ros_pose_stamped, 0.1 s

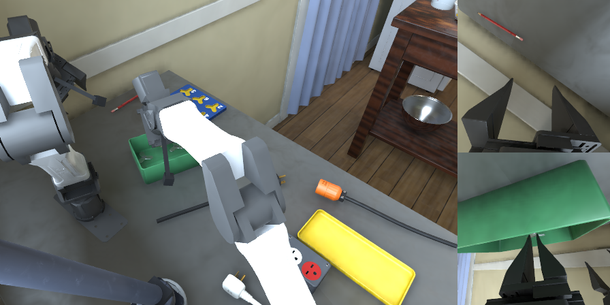R 287 281 54, 36 60 -72, -86 51 0, 11. L 215 521 122, 34 51 -79, -90 -5 -43, 75. Camera -92 -211 650, 56 41 -72, 61 -79 2
right_pose: {position: {x: 0.2870, y: 0.2814, z: 0.0545}, orientation: {x: -0.461, y: 0.804, z: 0.185, w: 0.328}}
right_gripper: {position: 0.0111}
left_pose: {position: {x: 0.2152, y: 0.5207, z: 0.1223}, orientation: {x: -0.725, y: 0.607, z: 0.035, w: 0.324}}
left_gripper: {position: 0.0750}

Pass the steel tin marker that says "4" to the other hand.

right_pose: {position: {x: 0.2861, y: 0.2832, z: 0.0639}, orientation: {x: -0.460, y: 0.802, z: 0.188, w: 0.331}}
right_gripper: {position: 0.0077}
left_pose: {position: {x: 0.2152, y: 0.5206, z: 0.1222}, orientation: {x: -0.725, y: 0.607, z: 0.034, w: 0.323}}
